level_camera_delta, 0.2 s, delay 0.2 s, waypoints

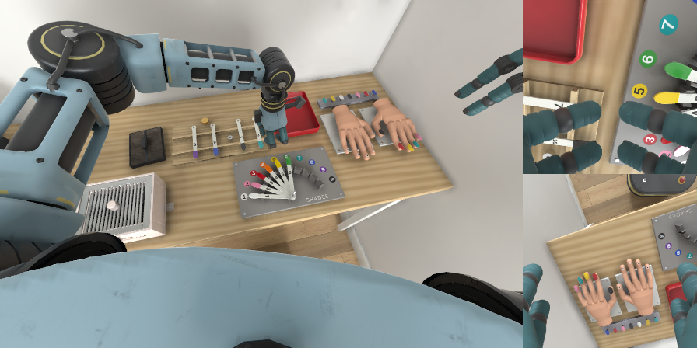R 384 211 229, 0 100 0, -99 0 11, 112, tips 19 -66 131, 19 66 131, -19 66 131, -19 -66 131. L 27 480 368, 0 100 -1, 36 -1 -93, 12, tips 19 14 109, 19 -14 109, -19 -14 109, -19 14 109. Base. Head 6 63. Camera 1374, 0 89 45, 100 0 0

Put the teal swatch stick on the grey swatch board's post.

R500500500 L479502543500423500501t500500500i500499500m500501499r500500499 B500500500
